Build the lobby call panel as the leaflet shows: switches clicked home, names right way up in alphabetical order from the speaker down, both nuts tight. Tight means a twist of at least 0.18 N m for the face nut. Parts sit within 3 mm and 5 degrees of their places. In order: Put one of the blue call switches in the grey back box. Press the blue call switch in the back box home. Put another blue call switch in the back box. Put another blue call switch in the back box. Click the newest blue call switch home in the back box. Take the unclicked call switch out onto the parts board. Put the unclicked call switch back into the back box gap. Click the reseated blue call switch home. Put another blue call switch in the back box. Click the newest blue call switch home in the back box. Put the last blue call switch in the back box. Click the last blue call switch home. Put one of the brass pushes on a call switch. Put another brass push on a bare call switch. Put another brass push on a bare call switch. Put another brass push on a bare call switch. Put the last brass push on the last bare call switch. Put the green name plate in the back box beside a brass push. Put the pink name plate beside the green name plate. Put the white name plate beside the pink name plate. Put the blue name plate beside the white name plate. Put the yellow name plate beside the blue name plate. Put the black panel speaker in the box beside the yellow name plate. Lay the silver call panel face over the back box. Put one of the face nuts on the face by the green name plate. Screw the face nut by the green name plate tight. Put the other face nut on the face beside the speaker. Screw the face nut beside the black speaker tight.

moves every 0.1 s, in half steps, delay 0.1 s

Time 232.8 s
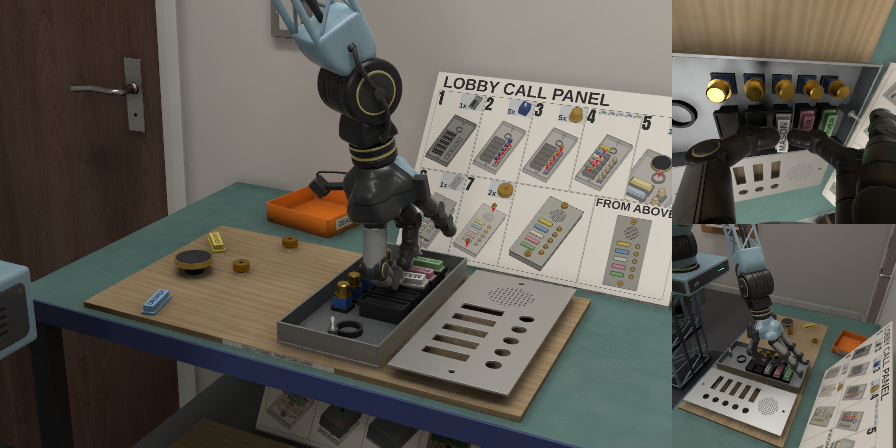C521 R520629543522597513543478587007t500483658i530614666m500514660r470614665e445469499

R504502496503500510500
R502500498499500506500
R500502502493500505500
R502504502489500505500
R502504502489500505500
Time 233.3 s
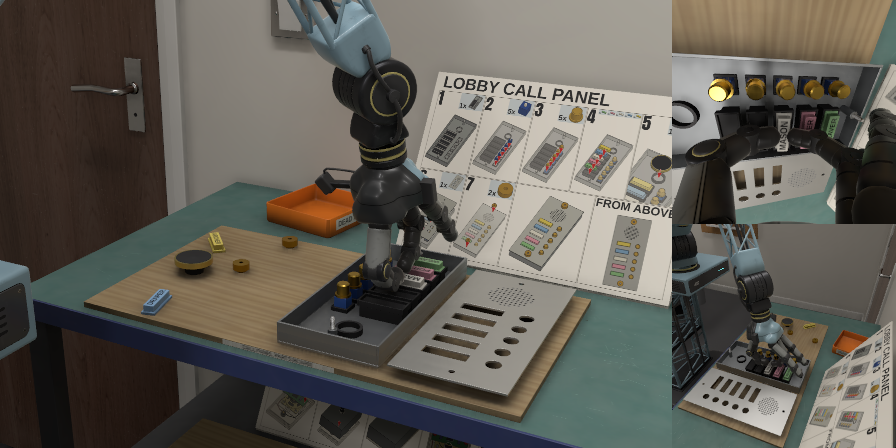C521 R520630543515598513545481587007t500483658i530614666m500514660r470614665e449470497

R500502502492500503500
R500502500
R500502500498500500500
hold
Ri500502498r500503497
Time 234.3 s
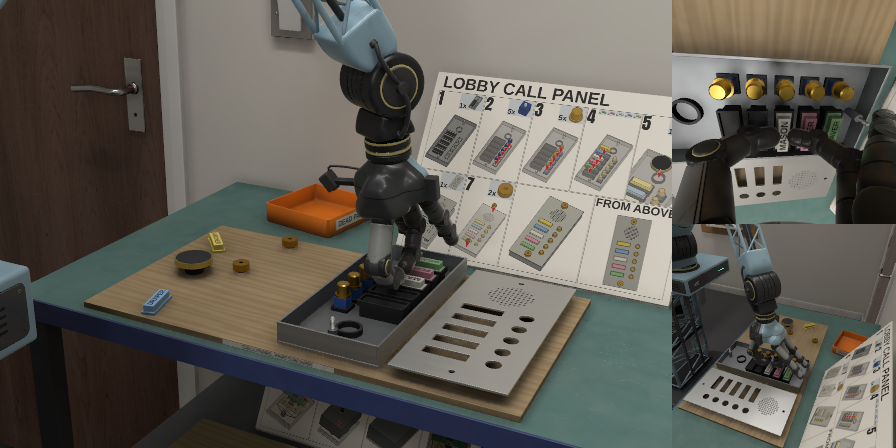C521 R521630543512599507545488588008t500483658i530616665m500514660r470616664e448472502

R500502500t500498500i500501499m500502500
Rt500497500m500504500
hold
Ri500505496r500501499
Rr500503498
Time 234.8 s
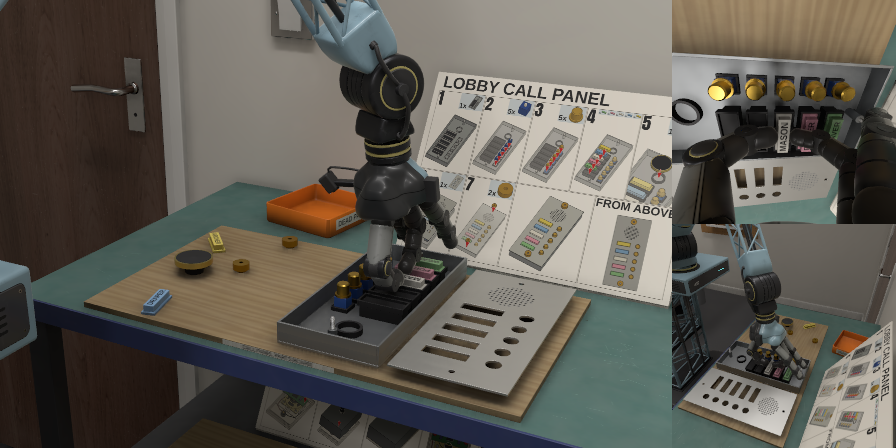C521 R521631543512599507545488588014t500480658i530611668m500518660r470614665e448472502

Rr500504497
Rr500503498
Ri500505496
R500494500
R498486500500502500500i500505496
R488474499500506500500i500505496r500503498
R473464497500512502500r500504496
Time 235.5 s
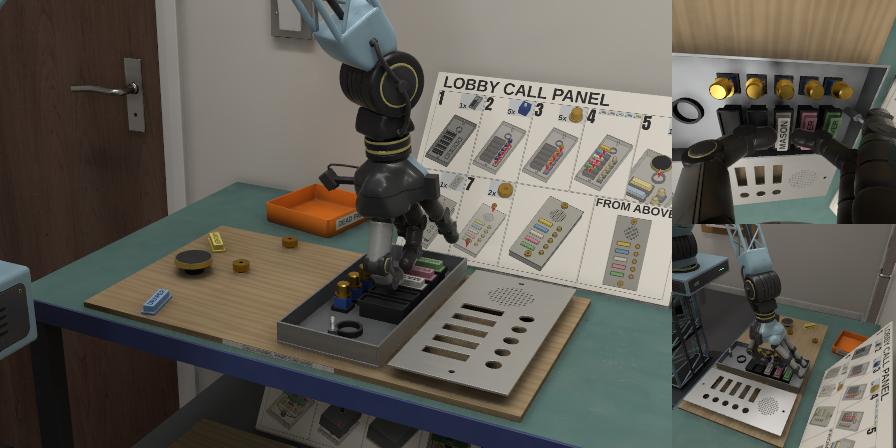C521 R521629543513599507546488588016t500479657i530612667m500519660r470618663e447471501

R449460496500522502500i500512490r500505496
R427464494500532502500r500504496
R409476495500542502500
R398488492498546504500i500508493
R392498492498548504500i500505496r500505496
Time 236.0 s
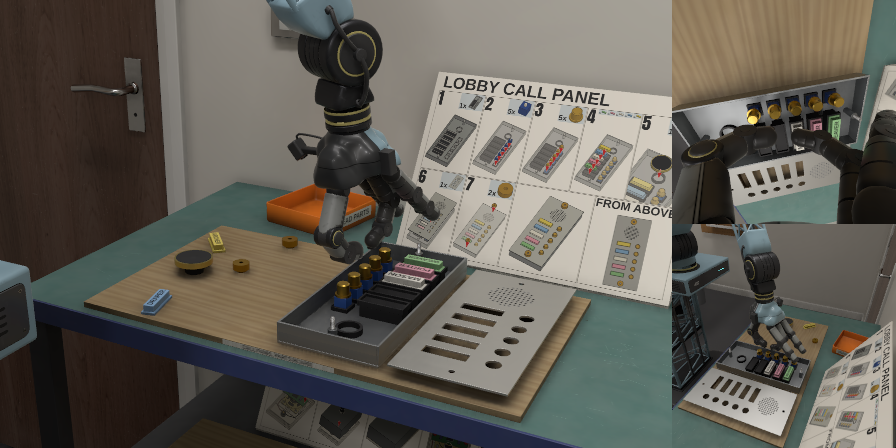C521 R505620542513599505566488574016t500479657i530620661m500519660r470622659e432462501

R392500492500548504500i500504496r500505496
R394500492500548504500i500501499
R396500492500548504500
R399502494500546504500
R401502494500544504500e445484492
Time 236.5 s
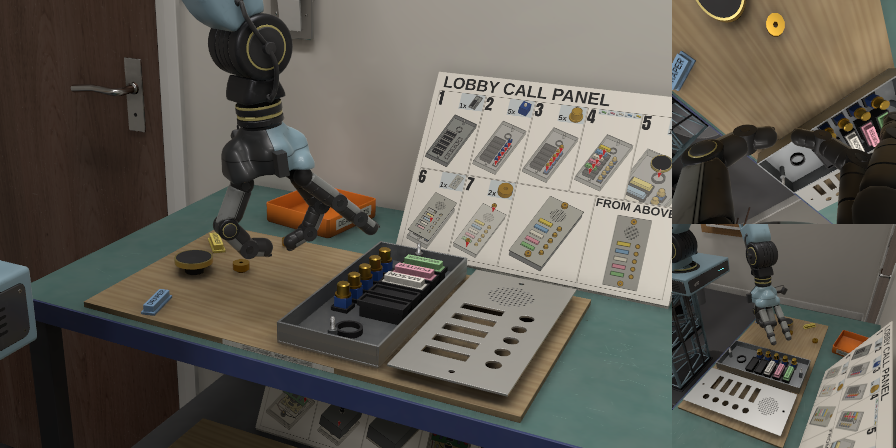C521 R479620540511599501591489541016t500479657i530625657m500519660r470624658e411456504

R403502493502542502500e450484488
R405506493502542502500e448488490
R407514495500542502500e456496499
R417526494500538502500e461504513
R433534494502530502500e473510525
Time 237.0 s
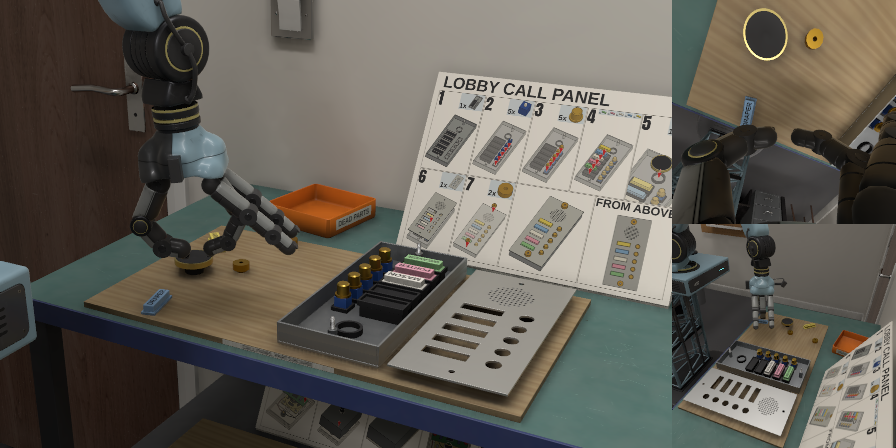C521 R452621539510599499599490500016t500479657i530625657m500519660r470625657e396453503

R449538496502522502500e485514530
R470532498500514502500
R486522498500506502500
R496510500
hold
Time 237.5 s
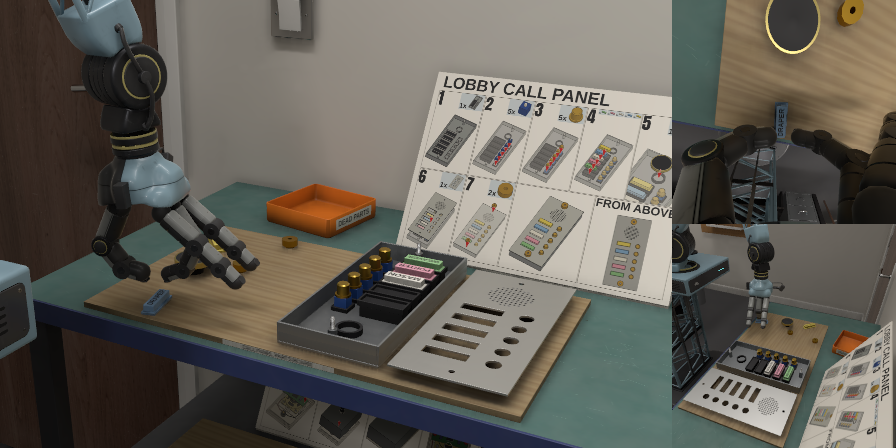C521 R437630539509600498597491477016t500479657i530625657m500519660r470625657e392456509

R500500500
hold
hold
R500502500500502500500
R500504500
R500508500
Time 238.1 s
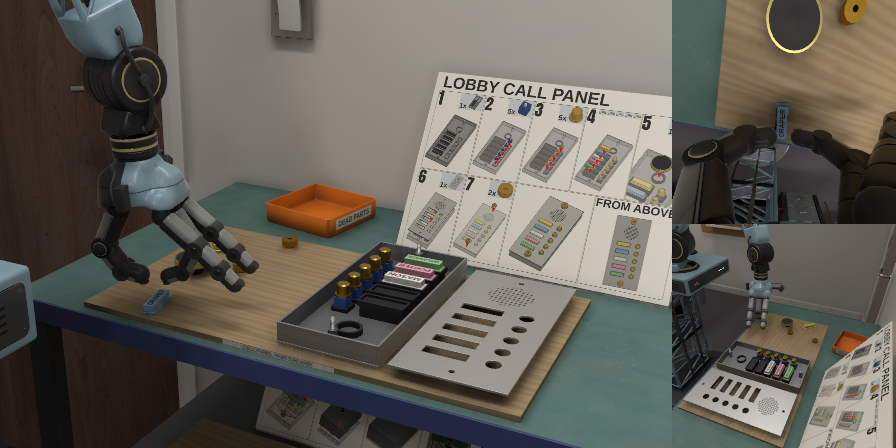C521 R437630539509600498597491477016t500479657i530625657m500519660r470625657e392456510

R500514498
R500520498
R498522498
R498520500
R500514500
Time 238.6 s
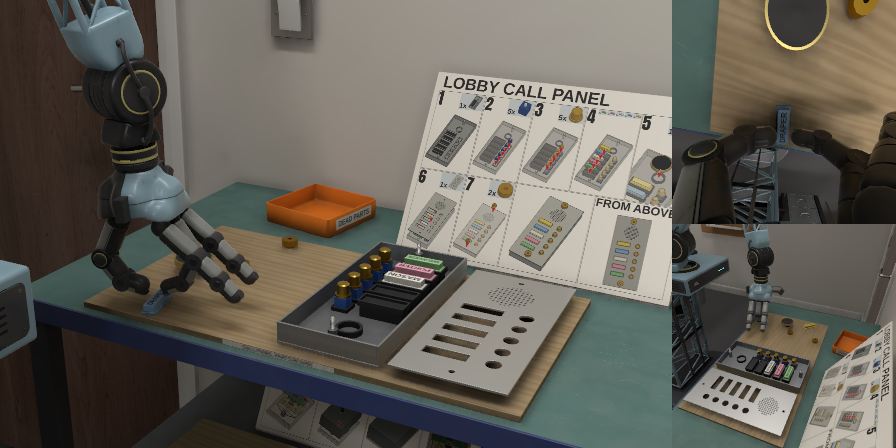C521 R437635538508600498597491477016t500479657i530625657m500519660r470625657e395458513

R500508500
hold
hold
hold
Rt500503500m500497500
Rt500505500m500495500
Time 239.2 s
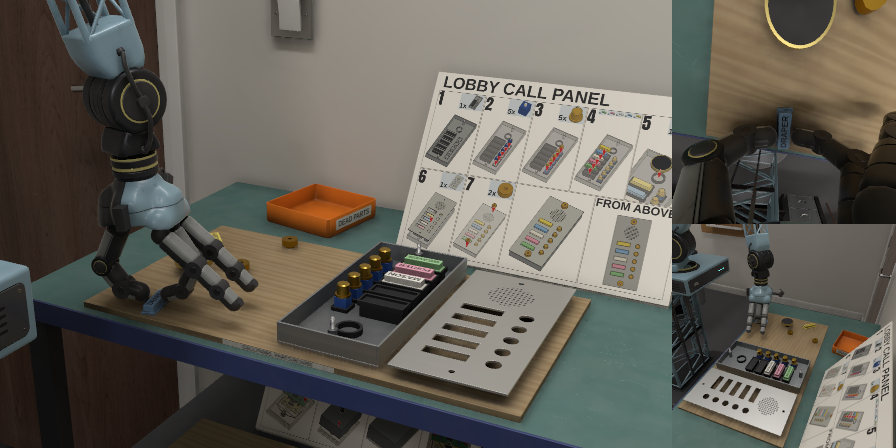C521 R437637538508600498597491476016t500479657i530625657m500519660r470625657e396460515

hold
Rt500504500m500495500
Rt500503500m500495500
Rt500500499i500498501m500498498r500499501
Ri500495504m500496497r500496504
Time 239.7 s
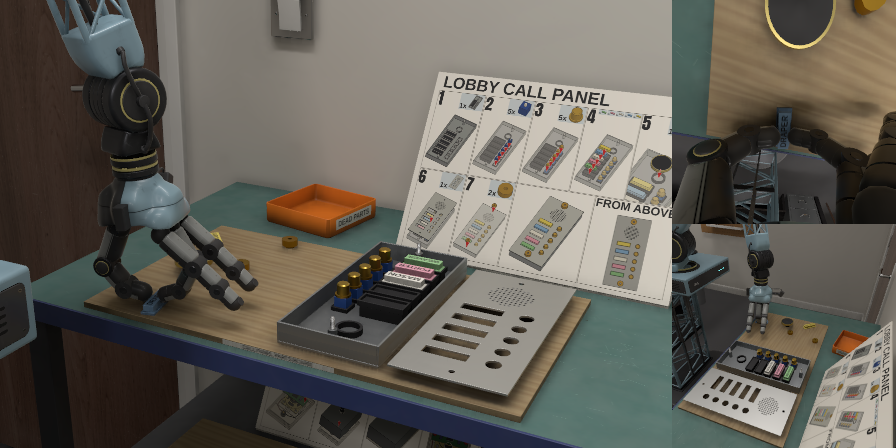C521 R437636538509600498597491476008t500483658i530625657m500514661r470625657e396460515

Rt500501498i500493506r500493506
R502498500t500503499i500492506m500496499r500492506
R502490500i500492506r500494505
R508476499500496500500i500492506r500493505
R518462500500490500500i500492505r500493505
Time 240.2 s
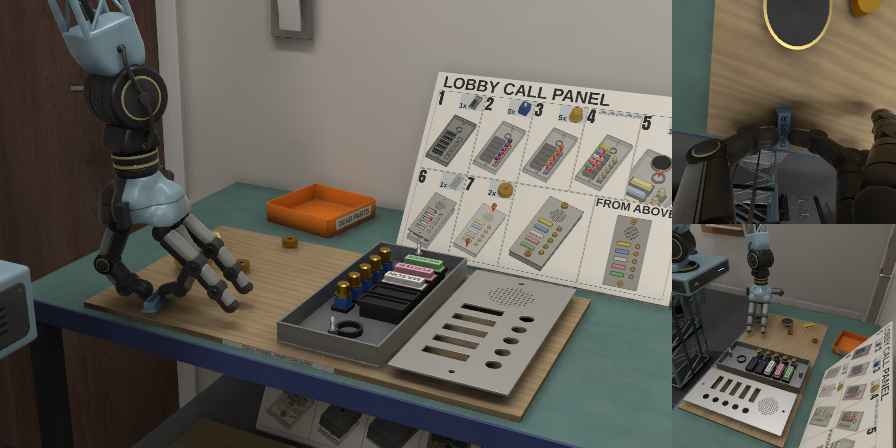C521 R437635538509600498597491477007t500483658i530614665m500514660r470617664e396459514

R540452499498482498500i500492505r500496503
R566450498498470498500m500495498r500496503
R582460498498462498500
R592476497498458496500r500499501
R594488497498456496500e549504492
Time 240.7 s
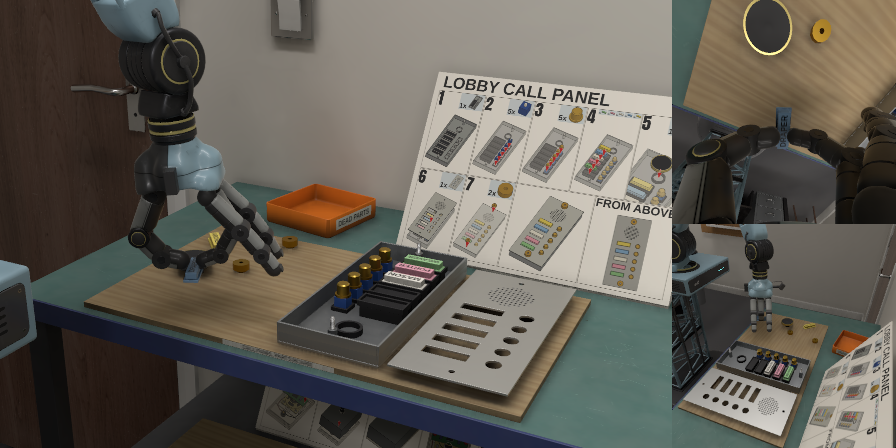C521 R451624538510600499600490499007t500483658i530606670m500514661r470610669e399454504

R591494499500456496500r500502499
R590498497500458496500r500503498
R588500498499460494500
R584500498500460496500
R584498498500460496500
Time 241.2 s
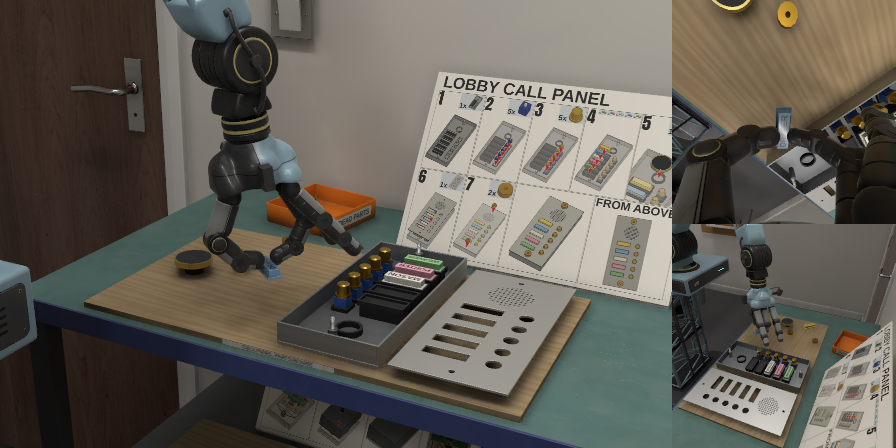C521 R476623537513599502591487539007t500483658i530606670m500514661r470612667e415456501

R588498498502460496500e557512485
R590500497502458496500e552516494
R590502497502456496500e552520496
R594504497502456496500e556522495
R590510497502458496500e560526493
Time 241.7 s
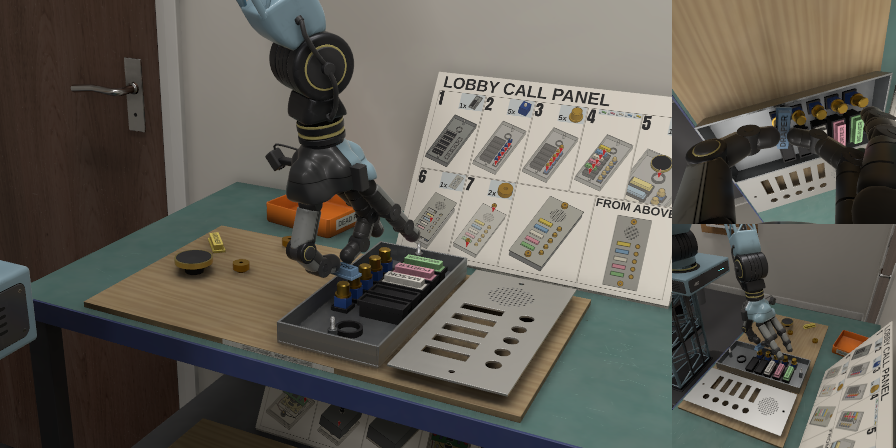C521 R502623535514599508565485574007t500483658i530606670m500514661r470613667e431460498

R576516497504466496500e559526489
R554520498504474496500e553522486
R530516498502486498500
R512510501500494500500
R502506500
